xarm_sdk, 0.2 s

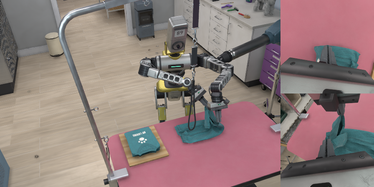R 514 161 1040, 50 61 -62, 71 -69 -11, 3. L 653 198 1033, 37 6 -93, 23 -97 3, 2. Base. Camera 1971 -222 2189, -82 -3 -57, 2 100 -8
right.set_servo_cartesian([514.0, 160.7, 1040.3, -170.1, -51.3, 38.1])
right.set_gripper_position(24)
left.set_servo_cartesian([653.2, 198.0, 1032.7, 178.2, -22.2, 13.7])
left.set_gripper_position(16)
base.move(0.0, 0.0, 0.0)

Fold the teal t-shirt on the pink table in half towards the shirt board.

right.set_servo_cartesian([510.4, 171.4, 1040.5, -170.0, -51.3, 39.4])
right.set_gripper_position(0)
left.set_servo_cartesian([649.0, 212.2, 1032.7, 178.2, -22.2, 15.1])
left.set_gripper_position(4)
base.move(0.0, 0.0, -1.6)
